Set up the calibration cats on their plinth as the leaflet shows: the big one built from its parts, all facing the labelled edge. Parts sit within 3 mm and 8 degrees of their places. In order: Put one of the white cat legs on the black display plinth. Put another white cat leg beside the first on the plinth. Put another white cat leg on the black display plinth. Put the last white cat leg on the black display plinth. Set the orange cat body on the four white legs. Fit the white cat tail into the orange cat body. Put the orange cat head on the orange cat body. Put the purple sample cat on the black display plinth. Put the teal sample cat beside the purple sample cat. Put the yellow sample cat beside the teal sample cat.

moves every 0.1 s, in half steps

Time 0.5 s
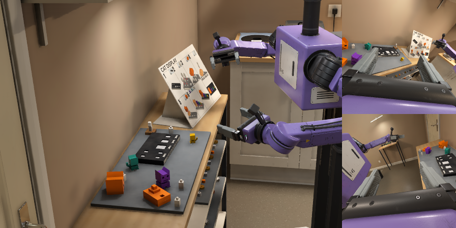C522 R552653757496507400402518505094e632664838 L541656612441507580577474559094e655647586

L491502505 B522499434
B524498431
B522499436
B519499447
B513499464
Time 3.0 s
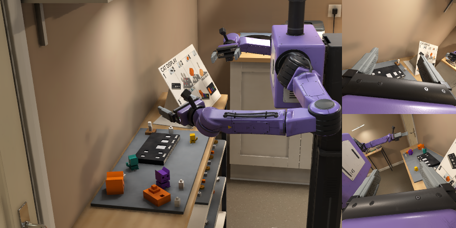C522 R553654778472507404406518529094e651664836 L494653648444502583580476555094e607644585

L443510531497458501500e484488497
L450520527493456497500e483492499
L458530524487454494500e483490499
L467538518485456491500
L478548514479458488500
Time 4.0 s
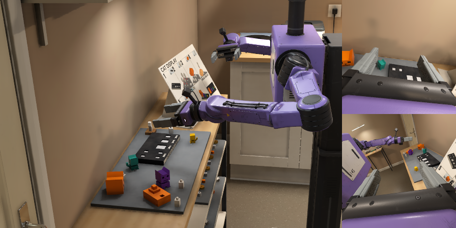C522 R552654778472507404406518529094e651664836 L484669655411526538536487592094e599640585

L512526499488488488500
L507518499
hold
hold
hold
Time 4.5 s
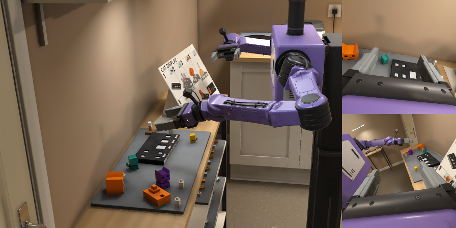C522 R552654778472507404406518529094e651664836 L485672655411532534532489594094e598640585

L511502481497500496500
L522506457495498491478
L543518423488496479500
L560532402483492465462
L571548387478492457500
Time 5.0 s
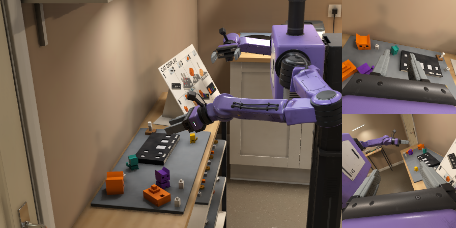C522 R552654778472507404406518529094e651664836 L491675644414543529529492595044e609638585

L572560386478490452491
L566578389477490450500
L555594398480490449500
L535606417482490449500
L515608441485490457500
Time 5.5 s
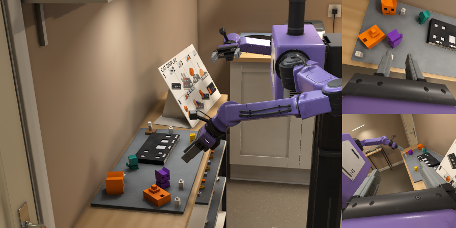C522 R553654778472507404406518529094e651664836 L505692621434574515520498598035e617629586

L496592467488492470500
L487570485493494481500
L489538495
hold
hold
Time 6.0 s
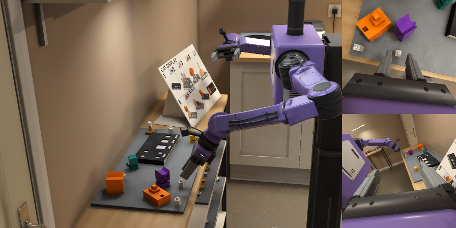C522 R552654778472507404406518529094e651664836 L503706617446583509516500599035e607631584

hold
hold
L488522503
L477542502
L471552504
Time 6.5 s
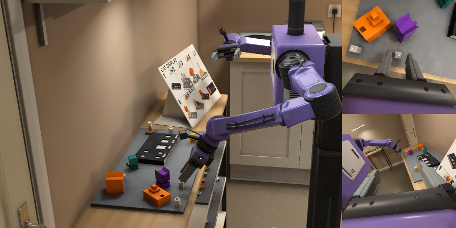C522 R553654778472507404406518529094e651664836 L501710617446583509516500599035e604632584

L477546502499500502491
L486530502
hold
L500504500500500500500
L500500500
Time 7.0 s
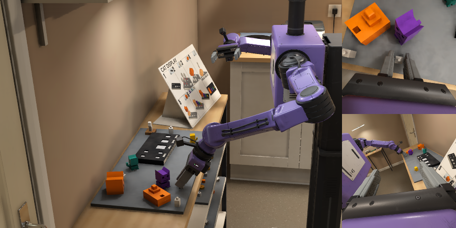C522 R553654778472507404406518529094e651664836 L498715618445583509516500599026e599634584

L500500500500500500482
hold
L500500500
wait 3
L500480500
L500460500
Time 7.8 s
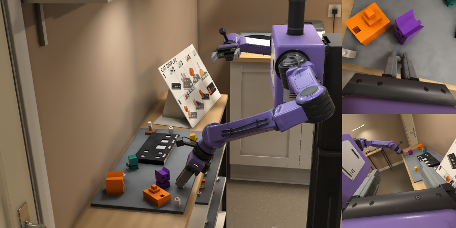C522 R552654778472507404406518529094e651664836 L498715618445583508516500599015e599634584

L499438502e520488500
Re500494500 L497432507e515486501
L486440533500504500500
L474456561
L459470596500508500500
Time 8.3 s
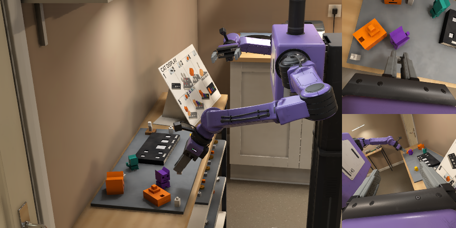C522 R553654778472507404406518529094e651663836 L497703620445583509517500599015e600632584

L449480617500510500500
L443490630500510500500
L442498632500510500500
L445508631500510500500e382530539
L447516626500510500500
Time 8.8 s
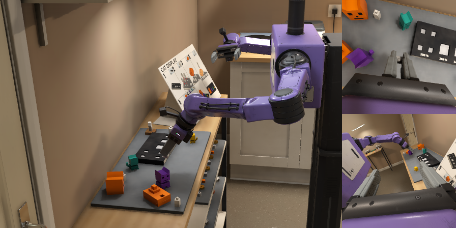C522 R552654778472507404406518529094e651663836 L485700649446583513524500597015e577636589

L456522607500508500500
L465526583501506503500
L480530552
L491532529502502501500
L498526510
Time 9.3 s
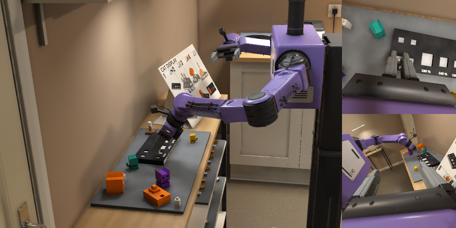C522 R552654778472507404406518529094e651664836 L478706666446583515528500596015e561641597

L499520502
L500514500
hold
L500502500
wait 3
L498504499
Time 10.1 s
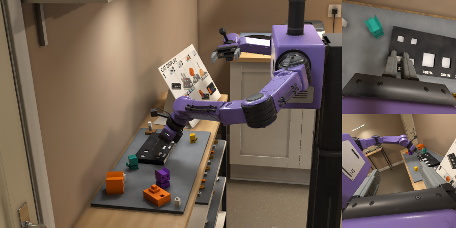C522 R552654778472507404406518529094e651664836 L477709667447583516528500596015e561642597

L498508499
L500510500
L500510500
L500512500
L500510500
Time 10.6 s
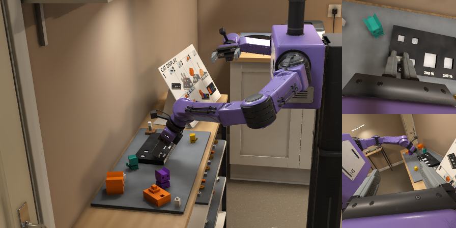C522 R552654778472507404406518529094e651664836 L477711667447583516528500596015e560643598

L500508500
hold
hold
L500502500500500500510
L500502500500500500509
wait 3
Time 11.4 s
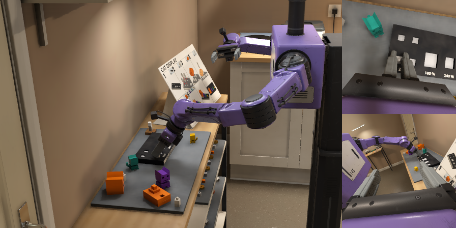C522 R553654778472507404406518529094e651664836 L477711667446583516528500596015e560643598

hold
hold
hold
L505490498
L512474497
L521458497
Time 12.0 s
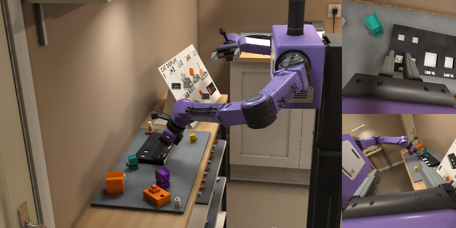C522 R552654778472507404406518529094e651664836 L478710666446583516528500596024e561643597

L525450503500502500500
L530452525500514500500
L529458560500530500500
L530470596500548500506
L529480622500560500500e460508528
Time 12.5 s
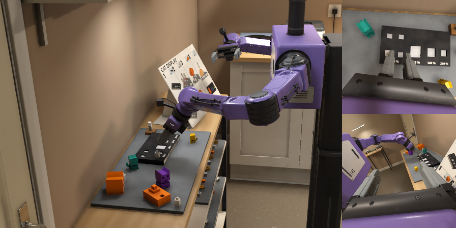C522 R553654778472507404406518529094e651664836 L484700675449583523542500591030e562640596

L531490636500566500504
L530496642500568500500
L528502642502570501500
L526506643502570501500
L524514633502566501500
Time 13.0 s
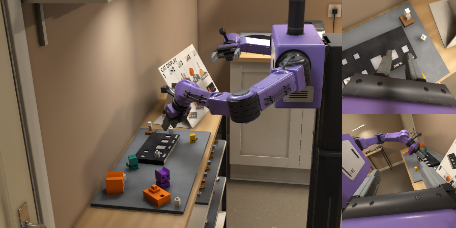C522 R552654778472507404406518529094e651664836 L490700705467583545581500558034e549642607

L520520622502562501500
L515524600502550501500
L510528573502532501500
L505524546502516501500
L501516521e493520519
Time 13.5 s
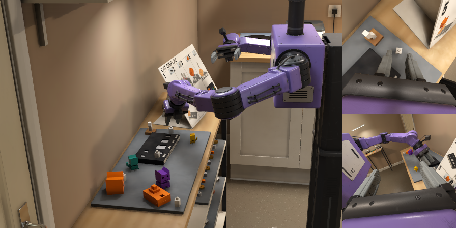C522 R552654778472507404406518529094e651664836 L493705726484582554596501528034e539645622

L499506506500502500500e500514504
Le499504502
hold
hold
hold
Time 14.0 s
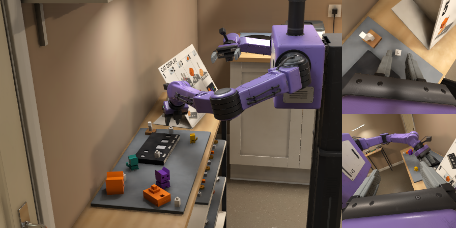C522 R552654778472507404406518529094e651664836 L493706727484582554596501527034e539646622

L497512507500502500500
L494524513
L492538521501502498500
L492542521
L495538520
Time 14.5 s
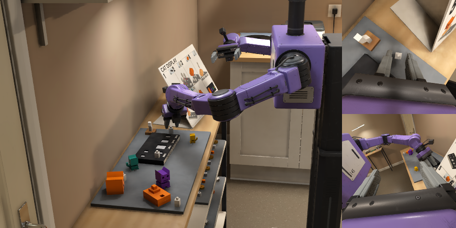C522 R552654778472507404406518529094e651664836 L492711730486582555597500526034e537649626

L496528514502500501492
L498518508
L498508504
L499502502499500502500
hold
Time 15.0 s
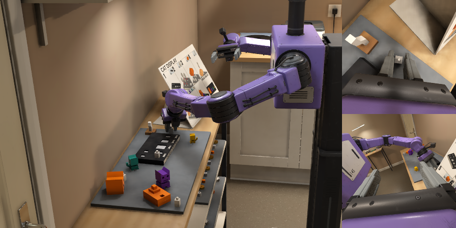C522 R552654778472507404406518529094e651664836 L491715732485582555597500526026e537651628

L500500500
L500500500500500500482
hold
hold
hold
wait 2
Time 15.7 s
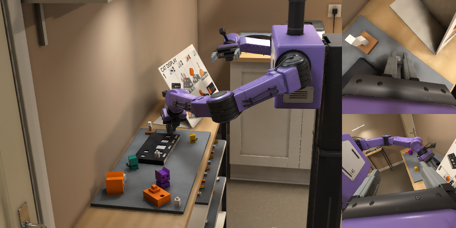C522 R552654778472507404406518529094e651664836 L491715732485582555597500526015e537651628

L499478497500498500500
L498458490500494500500
L491442463500478500500
L484442431500462500500
L476452396500444500500e541478422
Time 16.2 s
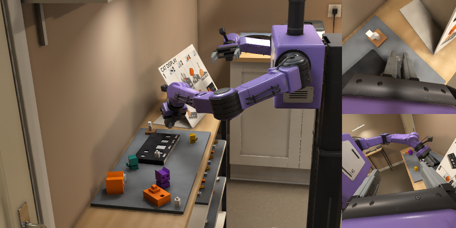C522 R552654778472507404406518529094e651664836 L490706724477582552592501540015e538646623

L472464376500432500500
L470478362501426498500
L469488359500426500500
L470498358500426500500
L473506361498428499500
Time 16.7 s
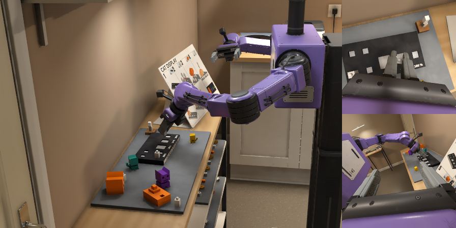C522 R552654778472507404406518529094e651664836 L483702694453582533558500582015e550643606

L475512375498434499500
L480518398498446499500
L487526430498464499500
L492530456500480500500
L497528479
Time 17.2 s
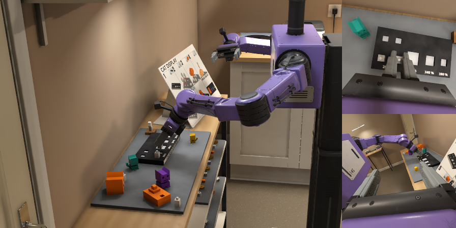C522 R552654778472507404406518529094e651664836 L480706676446582517529500596015e557642600

L500522491
L499512497
L500506500
hold
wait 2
L500502500
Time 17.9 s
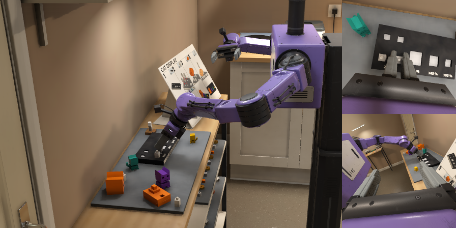C522 R552654778472507404406518529094e651664836 L480708676445582517529500596015e557643600

L500504500
L500508500
L500510500
L500512500
L500512500
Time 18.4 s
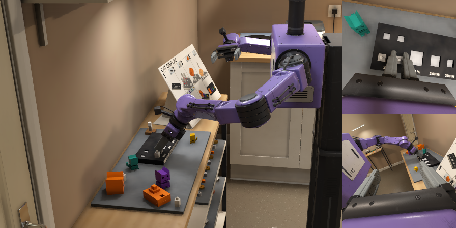C522 R552654778472507404406518529094e651664836 L480710676445582517529500596015e557643600

L502510501
hold
hold
hold
L500502500500500500510
L500502500500500500509
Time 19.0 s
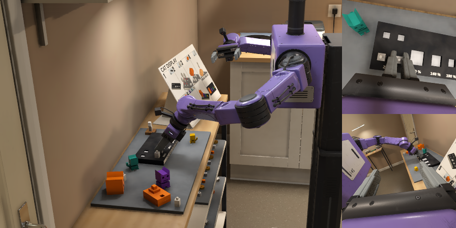C522 R553654778472507404406518529094e651664836 L480711676445582517529500596019e557644601

hold
hold
L501496498
L511480496e511500492
L517462492
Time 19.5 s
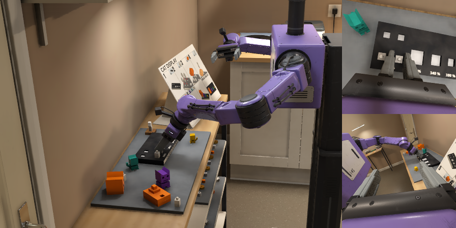C522 R552654778472507404406518529094e651664836 L481710676445582517529500596024e557644600

L518450486500496500500
L508448477500488500500
L488458465500470500500
L466472451500450500505
L449482440500434500500
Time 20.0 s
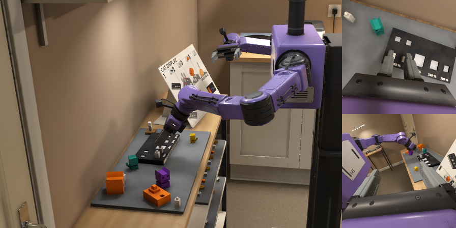C522 R553654778472507404406518529094e651664836 L479701669443582506509500600029e559641598

L440490434500428500505
L437492433499426502500
L438496431499424502500
L438498431497424501500
L438502431497422501500e451506552
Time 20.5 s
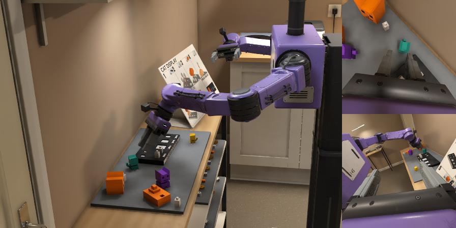C522 R553654778472507404406518529094e651664836 L467699655447582477459499591033e551640605

L439506433497424501500
L442510435499424502500
L447514439499428502500
L453516445497434501500
L460522453497448501500
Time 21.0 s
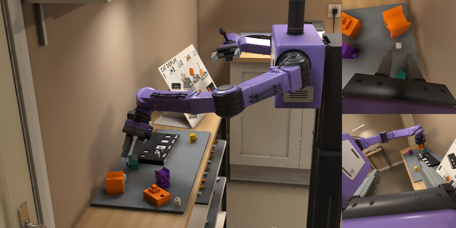C522 R552654778472507404406518529094e651664836 L454702640469581450415500552033e540642619

L470524461498464499500
L483520474500480500500
L493510488
hold
hold
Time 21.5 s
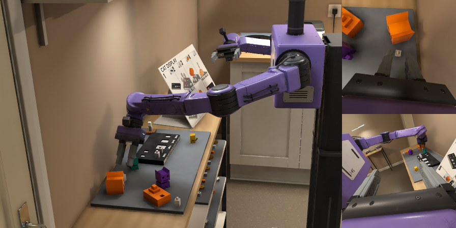C522 R552654778472507404406518529094e651664836 L451705636476581447409500541033e536644626

hold
L497516492
L493530486
L492542479
L490542480
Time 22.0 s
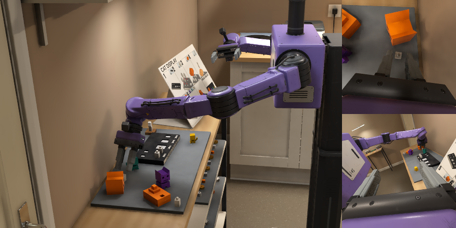C522 R552654778472507404406518529094e651664836 L450709634476581447409500541033e536646627

L491536482
L493530486500500500493
L498518490
hold
hold
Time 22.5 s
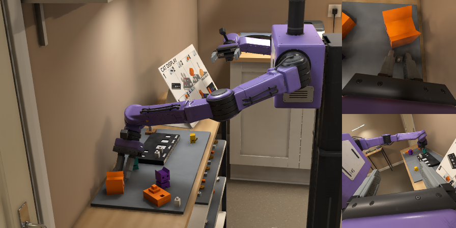C522 R552654778472507404406518529094e651664836 L449715631476581447409500541026e536649628

L500500500
hold
L498500499500500500482
hold
L500500500
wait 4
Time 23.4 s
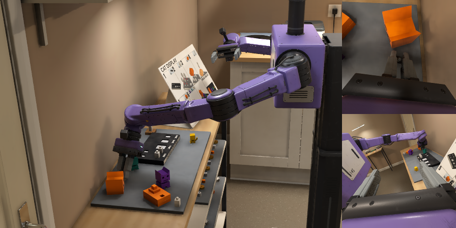C522 R552654778472507404406518529094e651664836 L448715631476581447409500541015e536649628

hold
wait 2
L502478501
L504454506
L511426527500496500500
L525416556500492500500
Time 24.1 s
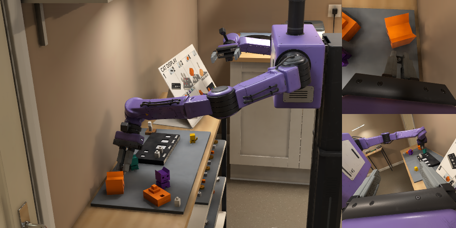C522 R552654778472507404406518529094e651664836 L450707633476581447409500541015e537646627

L539424591500488500500
L549444616500488500500e481472531
L555476632498486499500e479488550
L557500633499486497500
L550524614499488497500
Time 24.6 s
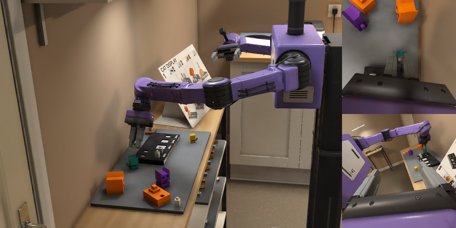C522 R552654778472507404406518529094e651664836 L460699659481581444405500532015e533640633

L540538588501490498500
L525546554
L513542528
L504534511
L502526505
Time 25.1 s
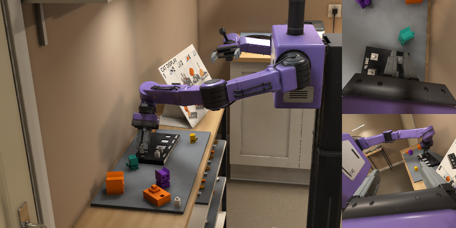C522 R552654778472507404406518529094e651664836 L465707668484581444404500529015e531644641

hold
L500506500
hold
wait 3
L500502500
L500506500
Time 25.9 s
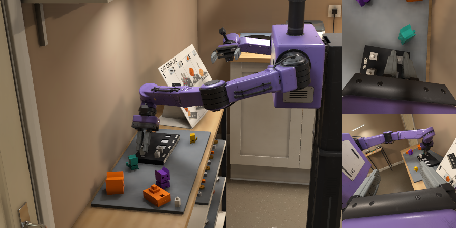C522 R552654778472507404406518529094e651664836 L465709668483581444404500529015e531645641

L500510500
L500512500
L500512500
L500512500
hold
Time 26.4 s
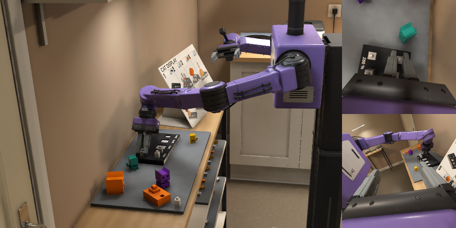C522 R552654778472507404406518529094e651664836 L464711668483581444404500529015e531646642

hold
L500502500
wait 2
L500502500500500500510
L500502500500500500509
hold
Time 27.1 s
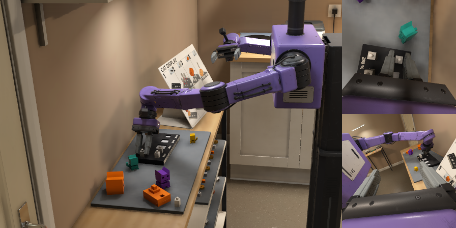C522 R552654778472507404406518529094e651664836 L464712668483581444404500529024e532647642

hold
L502490505
L505474513
L508454519
L515440520
